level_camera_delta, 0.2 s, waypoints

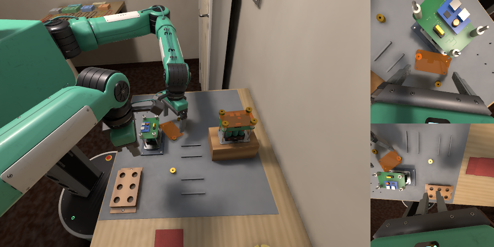R -167 405 272, 1 100 0, 27 0 -96, 20. L -85 541 491, -16 98 -14, -60 2 80, 110. Base. Camera 592, -5 75 66, 100 7 0

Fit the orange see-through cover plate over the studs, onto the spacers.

R500499500500500501500 L499511500499503500500 B500500500
